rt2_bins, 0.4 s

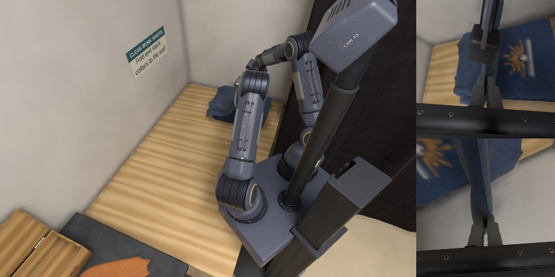R 646 -396 246, 60 -27 -76, 77 45 45, 5. L 558 -244 245, 61 -32 -73, -77 -45 -45, 4. Base. Camera -203 453 980, 58 -35 -74, -56 -83 -5

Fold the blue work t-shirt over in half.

0 152 145 161 142 107 128 253 153 145 162 142 108 128 255 128 128 128
